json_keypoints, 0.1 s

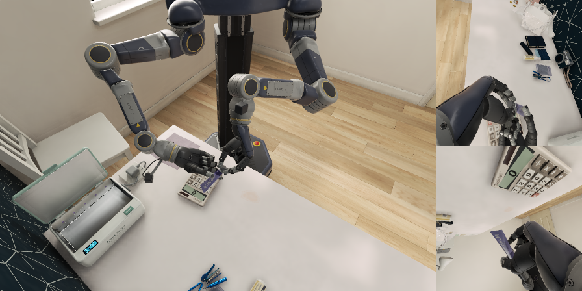R 552 -185 160, 70 68 22, -29 55 -78, 18, tips 14 24 124, 15 70 126, 6 43 74, -10 40 66, -21 39 59. L 546 -154 190, 27 -71 -65, -54 -67 51, 9, tips 15 -34 124, 24 -57 125, 6 -60 125, -10 -41 61, -21 -40 55. Camera 928 -220 753, -64 8 -77, 15 99 -2
{"right": {"points": [468.3, -266.2, 133.6, 557.9, -195.5, 175.2, 547.0, -174.3, 145.2], "thumb": [14.4, 23.6, 124.2], "index": [15.3, 70.3, 125.7], "middle": [6.4, 43.4, 73.6], "ring": [-10.1, 40.4, 66.2], "little": [-21.3, 39.4, 59.2]}, "left": {"points": [513.5, -69.0, 268.7, 537.8, -163.9, 197.8, 553.6, -144.2, 183.0], "thumb": [15.3, -34.2, 124.2], "index": [23.9, -57.3, 125.4], "middle": [5.8, -59.6, 125.0], "ring": [-9.7, -40.9, 60.8], "little": [-21.3, -40.1, 55.3]}}

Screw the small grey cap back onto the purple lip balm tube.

{"right": {"points": [467.0, -265.7, 133.7, 555.9, -193.6, 173.4, 546.3, -175.1, 147.2], "thumb": [15.4, 28.6, 124.2], "index": [15.3, 64.3, 125.7], "middle": [6.4, 43.6, 73.5], "ring": [-10.2, 40.4, 66.3], "little": [-20.9, 39.5, 59.3]}, "left": {"points": [513.6, -69.1, 268.8, 540.3, -160.9, 195.5, 551.2, -147.5, 185.4], "thumb": [15.1, -39.1, 122.8], "index": [23.1, -56.0, 125.0], "middle": [5.8, -56.5, 123.7], "ring": [-9.8, -41.0, 61.1], "little": [-20.8, -40.2, 56.1]}}
